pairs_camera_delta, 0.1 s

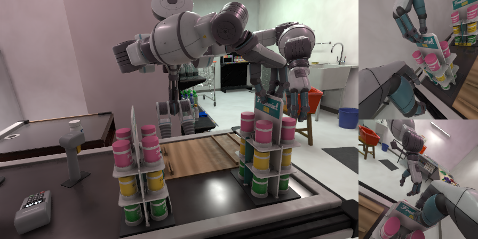R 275 -70 629, 14 94 32, 98 -18 10, 0, tips 21 48 153, 30 67 154, 6 67 154. L 423 -21 749, 7 95 32, 24 -32 92, 53, tips 21 -21 153, 30 -95 154, 5 -94 155. Camera 469, -7 -95 -31

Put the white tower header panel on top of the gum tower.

R: position x=+1 y=+2 z=+1 thumb thumb_x=+2 thumb_y=+16 thumb_z=-6 index index_x=+0 index_y=-11 index_z=-5 middle middle_x=+0 middle_y=-5 middle_z=-2 | L: position x=+0 y=+0 z=+0 grip=+1 thumb thumb_x=+0 thumb_y=+0 thumb_z=+0 index index_x=+0 index_y=+0 index_z=+0
